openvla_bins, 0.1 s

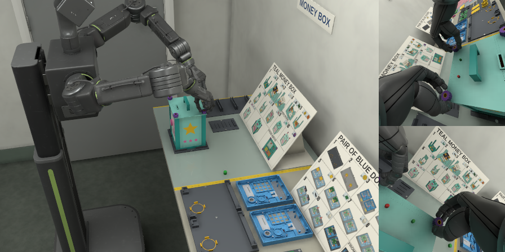R 60 -67 1659, 2 82 57, 100 -7 6, 16, tips 13 25 104, 19 53 105, 5 53 105, -8 34 55, -18 33 49. L 30 -147 1768, 2 82 58, -80 -33 50, 24, tips 12 -22 104, 20 -58 106, 5 -58 105, -8 -33 53, -18 -33 49. Base. Camera 1092, -2 -82 -58

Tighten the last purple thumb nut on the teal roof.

128 128 128 128 128 128 2 128 129 128 128 128 128 128 127 128 128 128 128 128 128 128 128 128 128 128 130 130 50 128 127 128 128 130 128 128 130 128 128 128 128 128 128 128 128 128 128
